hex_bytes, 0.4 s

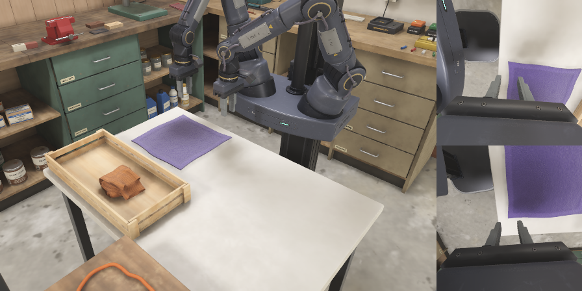R -127 614 1258, 0 100 0, -65 0 -76, 35. L 38 614 1117, 0 100 0, -66 0 -75, 35. Base. Camera 1528, 0 57 82, 100 0 0

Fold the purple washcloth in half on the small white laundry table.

7EE7FA916800800800AFA7F5805915800800800ADC805800804
